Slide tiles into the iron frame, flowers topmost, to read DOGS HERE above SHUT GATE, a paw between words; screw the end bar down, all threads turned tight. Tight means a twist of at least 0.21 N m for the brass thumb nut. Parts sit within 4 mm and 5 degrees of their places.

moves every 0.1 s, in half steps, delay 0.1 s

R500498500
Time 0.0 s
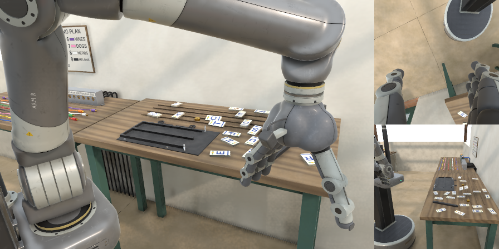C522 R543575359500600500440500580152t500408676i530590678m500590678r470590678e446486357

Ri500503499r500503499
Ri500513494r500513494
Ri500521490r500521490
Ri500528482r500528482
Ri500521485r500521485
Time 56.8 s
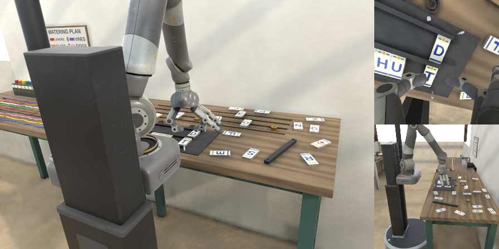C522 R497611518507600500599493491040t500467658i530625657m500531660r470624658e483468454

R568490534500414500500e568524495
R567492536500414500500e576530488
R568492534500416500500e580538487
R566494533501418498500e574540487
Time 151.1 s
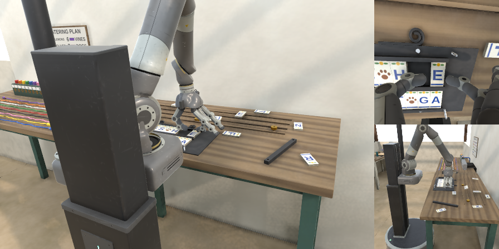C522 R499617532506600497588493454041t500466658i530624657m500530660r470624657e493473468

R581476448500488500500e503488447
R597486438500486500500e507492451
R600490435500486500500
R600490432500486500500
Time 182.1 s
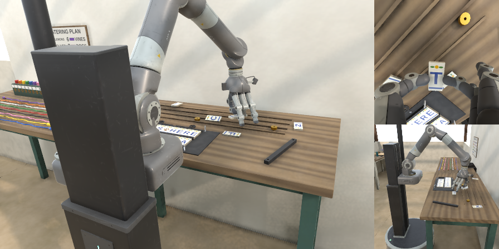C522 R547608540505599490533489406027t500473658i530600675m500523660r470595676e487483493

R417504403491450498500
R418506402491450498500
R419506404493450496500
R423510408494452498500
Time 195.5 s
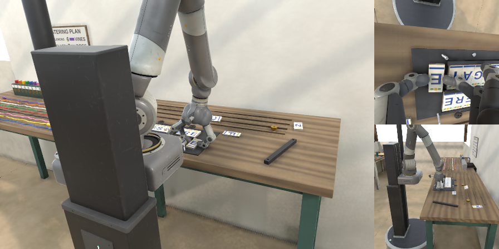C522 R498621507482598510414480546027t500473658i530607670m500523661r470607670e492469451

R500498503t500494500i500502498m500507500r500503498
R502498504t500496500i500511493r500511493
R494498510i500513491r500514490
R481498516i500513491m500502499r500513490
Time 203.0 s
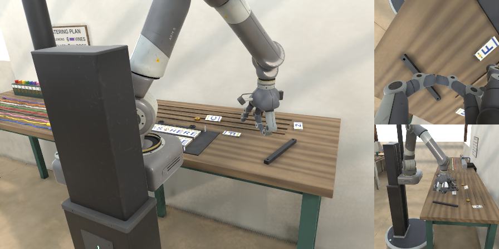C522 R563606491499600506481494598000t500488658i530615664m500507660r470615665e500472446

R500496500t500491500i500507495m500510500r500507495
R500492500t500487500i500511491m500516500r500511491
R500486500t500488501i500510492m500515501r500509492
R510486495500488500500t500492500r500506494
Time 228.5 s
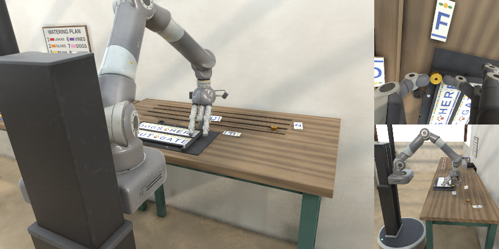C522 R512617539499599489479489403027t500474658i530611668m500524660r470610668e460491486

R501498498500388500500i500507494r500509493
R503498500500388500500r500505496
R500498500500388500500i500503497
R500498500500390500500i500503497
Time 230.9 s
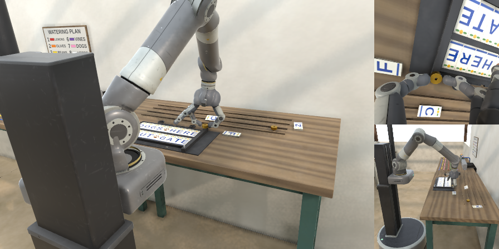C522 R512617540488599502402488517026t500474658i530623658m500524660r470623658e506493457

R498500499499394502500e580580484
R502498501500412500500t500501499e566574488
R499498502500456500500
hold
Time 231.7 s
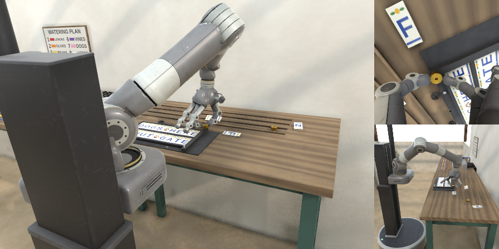C522 R512617540490599493419488443026t500475658i530623658m500524660r470623658e522509454

hold
R498500499t500500501
hold
R498498499
hold
Ri500501499m500497500r500501499
Rm500495500
Rt500500499m500495500
Rm500495500
Rt500507497i500498502m500491496r500498502
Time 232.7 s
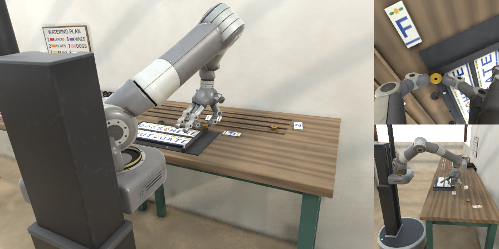C522 R512617539490599493419487443023t500473658i530624657m500520661r470624657e522508454

Rt500514493i500494505m500481489r500494505
R500498500500504500500t500518491i500493506m500477485r500493506
R500500500500542500500t500514493i500492506m500481489r500492506e474468506
R498500499500588500500t500511495i500492506m500486493r500492506e437430515
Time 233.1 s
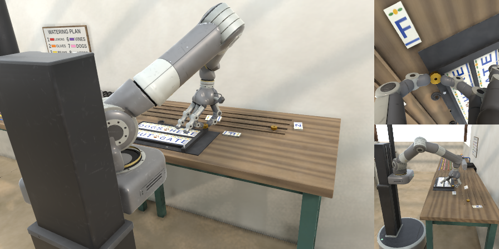C522 R512617539489599493416487448020t500475658i530619662m500518659r470619662e522508454

R498500499498606499500t500512495i500492506m500485493r500492506e415420522
R498500499500606500500t500514493i500492505m500482490r500492505e418434522
R500498500500604500500t500516492i500492505m500479488r500492505
R500498500500600500500t500518491i500492505m500476486r500492505
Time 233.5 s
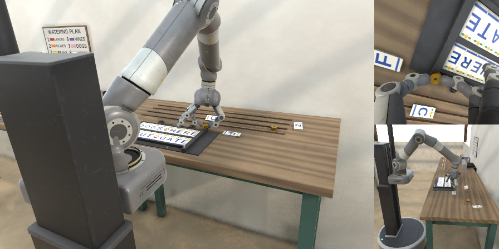C522 R512617540488599503403488522020t500475658i530609668m500518659r470609669e506493458

R498500499500598500500t500520489i500492505m500473483r500492505
R498500499500598500500i500492505r500492504
R498500499500598500500i500493504r500495502
R498500499500596500500r500497501
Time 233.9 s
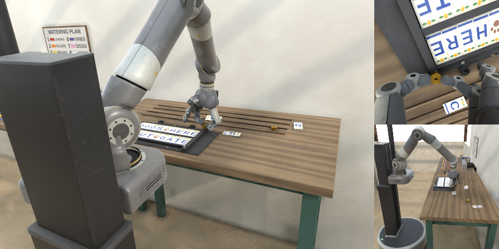C522 R512617540493599510445488583020t500476658i530600674m500519659r470600674e497487458

R498500499500596500500r500496502
R498500499500594500500
R498500499500594500500
R498500499500594500500
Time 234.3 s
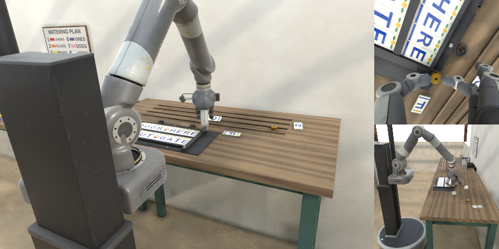C522 R513617540502599512515488598020t500476658i530597676m500519659r470596676e487482462

R498500499500594500500
R498500499500594500500
R497500500498596499500
R497500500498598499500
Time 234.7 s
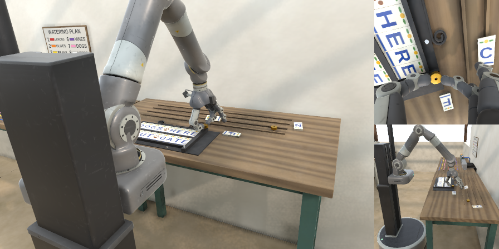C522 R513617540509599508576488563020t500476658i530597676m500519659r470595677e477481467

R498500499500600500500
R498498499500604500500
R498500499498608499500
R498500499498612499500
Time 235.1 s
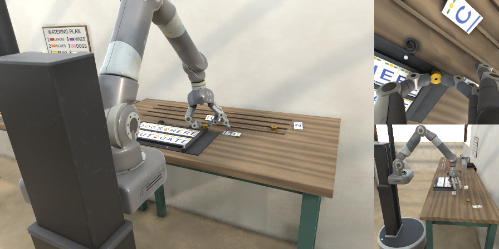C522 R513617540512599499599488490019t500476658i530597676m500519659r470595677e468483474

R500500500500612500500
R498500499500612500500e483520530
R498498499498612499500
R498498499498612499500
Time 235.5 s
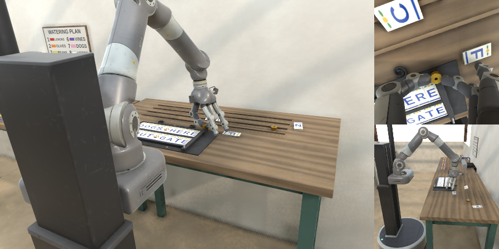C522 R513617539506599490556488418019t500476658i530597676m500519660r470595677e462487482

R498500499500612500500
R498500499500612500500
R498498499498612499500
R498498499498612499500
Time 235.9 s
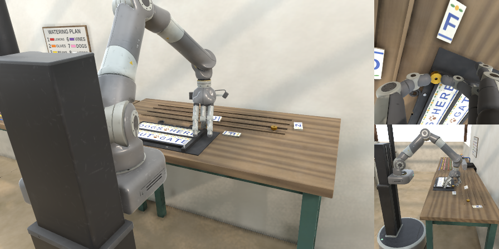C522 R512617539496599488473488405019t500476658i530597676m500519660r470595677e459492487

R498498499500586500500e494508508
R500498500500538500500
R500498500500508500500
Rt500518489i500499500m500474485r500499500
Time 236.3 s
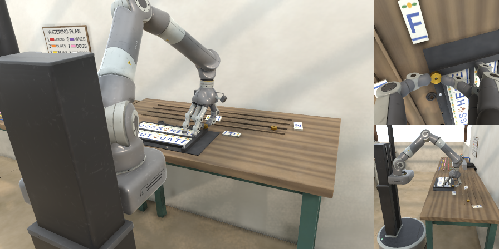C522 R512617539491599491430488430019t500476658i530597676m500519660r470595677e457494490

Rt500515491i500497501m500479489r500497501
Rt500508496i500499500m500489495r500499500
Rt500501500i500501500m500499500r500501500
Rt500498500m500501500
Rt500497500m500503500
R498500499t500497500
Rm500502500
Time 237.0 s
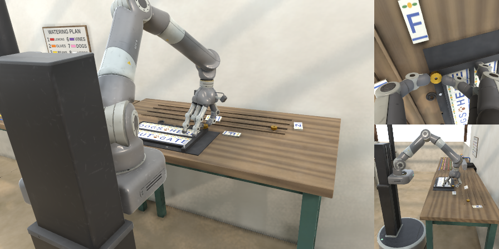C522 R512617539491599491430488429024t500474659i530597676m500521660r470595677e457494490

Rt500498500
hold
R500498500500474500500
R501496498500428500500t500501500i500513493m500501500r500514493
R503496500500396500500t500502499i500520488r500521488
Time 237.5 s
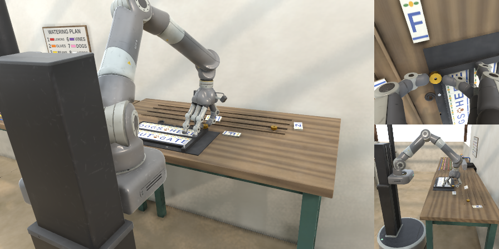C522 R512617539492599491436488424027t500472659i530597676m500522660r470595677e457494489

R502496501500388500500i500519488r500521487
R500498500500388500500i500512491r500514490
R500498500500388500500r500509492
R500498500500388500500t500501500i500505496r500506495
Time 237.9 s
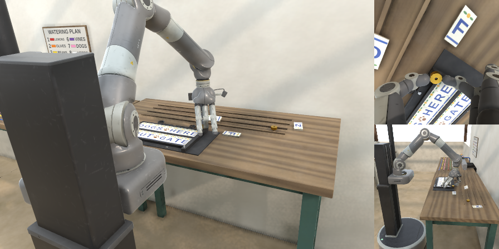C522 R512617539501599488514488402026t500473658i530616664m500523660r470616664e460491486

R500498500500388500500i500508493r500505496
R500498500500390500500r500503497
R500498500500390500500i500505496r500504496
R500498500502390501500i500503497
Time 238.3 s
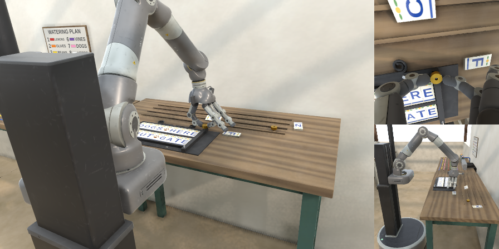C522 R513617539511599493584487447026t500474658i530621660m500523660r470622660e463486480

R500496500502392501500
R501496498500396500500
R500498500500400500500e544490467
R500498500500402500500
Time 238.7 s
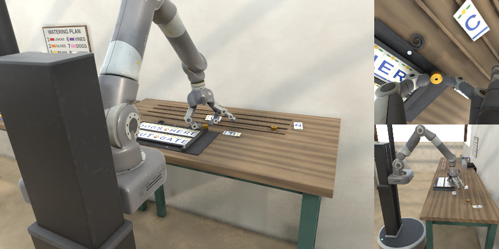C522 R513617540512599503595488528026t500474658i530624657m500523660r470624657e470482472

R501498498502406501500
R500498500500408503500
R500498500499408502500
R500500500500406500500
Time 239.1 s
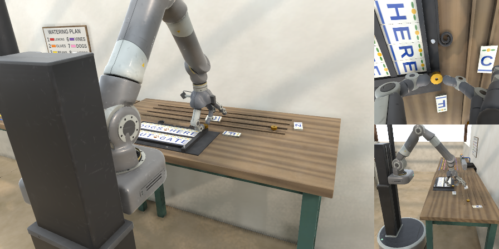C522 R512617540506599510551488585026t500474658i530624657m500523660r470624657e480481466

R500498500500406500500
R500498500499408502500t500501500
R500500500499408502500
R502500501502406501500
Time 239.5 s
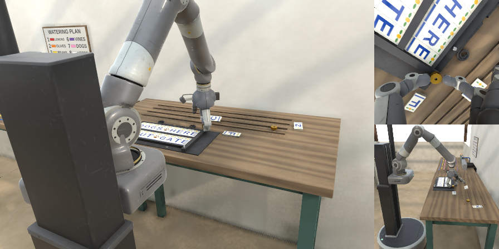C522 R512617540498599512481488598026t500474658i530624657m500523660r470624657e490483461

R500498500502404501500
R500498500500402500500
R499498502499402502500
R500498500499402502500
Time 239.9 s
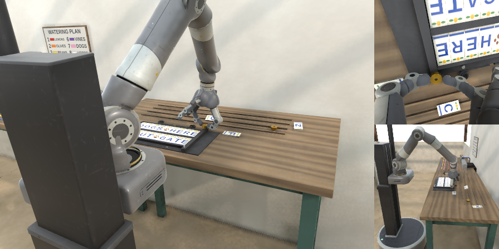C522 R512617540491599508420488559026t500474658i530624657m500523660r470624657e500488458

R500500500500400500500e547538498
R497500500500398500500e569556487
R497500500500394500500t500501499e584576482
R500500500500402500500e577580484
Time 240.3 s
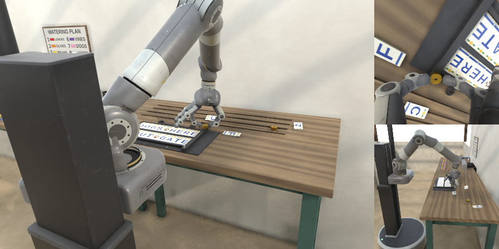C522 R512617539488599498402488485026t500474658i530624657m500523660r470624657e511497456

R500498500498442499500e542552494
R497498500498482499500
hold
hold
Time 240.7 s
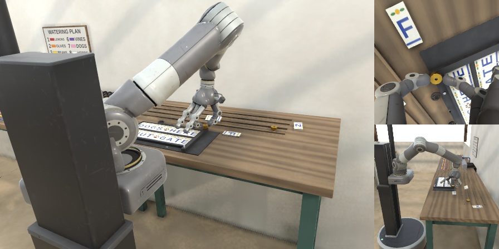C522 R512617539490599493419488442026t500474658i530624657m500523660r470624657e521508454

Rm500495500
Rt500500501
Rt500500501m500495500
Rt500504498i500499501m500495497r500499501
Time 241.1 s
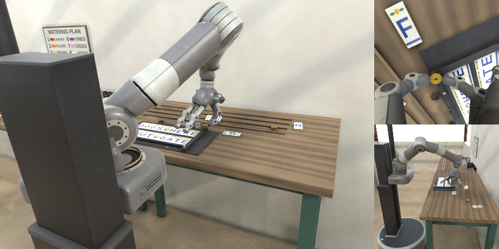C522 R512617539490599493419488443024t500474658i530624657m500521661r470624657e521508454

Rt500512494i500494505m500484491r500495505
Rt500518490i500493506m500475484r500493506
R500500500500510500500t500519490i500492506m500474484r500492506e495492503
R497500500500552500500t500520490i500492506m500473484r500492506e464458511
R497502500500594500500i500492506r500492506e431428520
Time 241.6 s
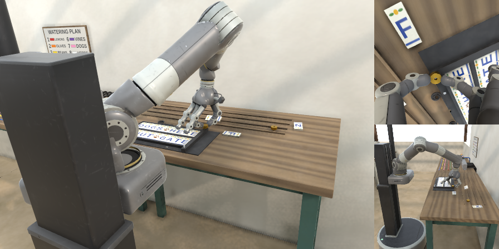C522 R512617539490599493417488445021t500475657i530618662m500519659r470618663e521507454

R497502500500606500500i500492505r500492505e411424527
R497500500500604500500i500492505r500492505e421442522
R500500500500602500500i500492505r500492505
R500500500500600500500i500492505r500492505
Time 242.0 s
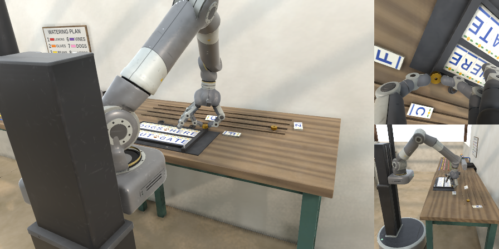C522 R512617540488599502402488516020t500475658i530608669m500519659r470608669e504492458

R499502502500598500500t500519489i500492505r500492505
R499502502500598500500i500492504r500494503
R499502502499598502500
R499502502499596502500
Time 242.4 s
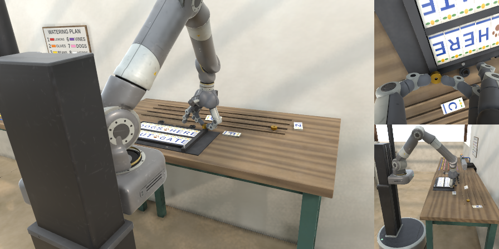C522 R512617540493599510441488580020t500476658i530600674m500519659r470600674e495486459

R499502502500594500500i500497501r500497501
R500500500500594500500
R500500500500594500500
R500502500498594499500
